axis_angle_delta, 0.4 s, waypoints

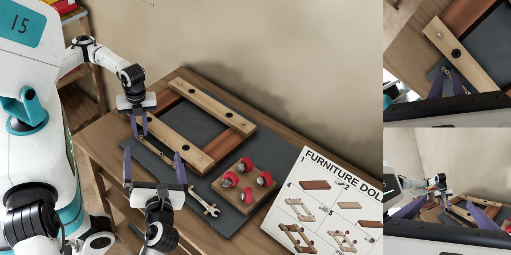R 353 -68 255, 15 99 -7, 94 -16 -29, 128. L 362 216 53, 0 0 -100, 99 -13 0, 22. Base. Camera 247 -741 1076, 21 65 -73, 95 -30 1

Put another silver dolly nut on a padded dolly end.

right position: 0.0 0.0 0.0
left position: 0.1 0.0 -1.8; rotation: 0.00 0.00 1.00 6.7
base: 0.0 0.0 0.0
